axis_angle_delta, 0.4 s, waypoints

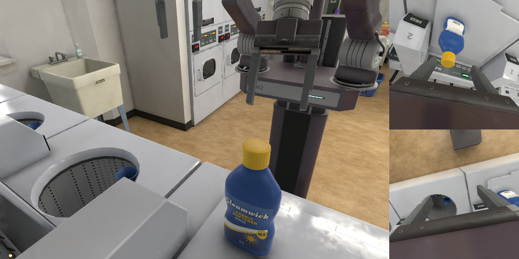R 461 -255 397, 0 0 -100, 0 100 0, 110. L 618 84 323, 55 12 -83, -18 98 2, 84. Camera 1043 200 512, -70 -51 -51, -56 82 -4

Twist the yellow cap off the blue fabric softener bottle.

right position: 0.0 0.0 0.0
left position: 2.6 -1.1 -0.9; rotation: 0.00 -1.00 0.02 6.0
